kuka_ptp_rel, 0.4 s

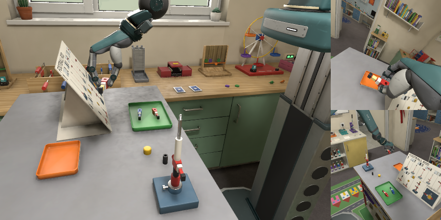R joints -7 47 108 -16 17, 647 101 1062, 8 19 -98, 99 -11 6, 11, tips 15 34 124, 24 59 125, 6 60 125. Torso joints 866. Base. Camera 556 679 1282, -12 -87 -47, -99 11 4

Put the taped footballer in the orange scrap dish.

PTP_REL {A1 0.83, A2 14.46, A3 -17.92, A4 -2.62, A5 -1.79}
GRIP(0.0)
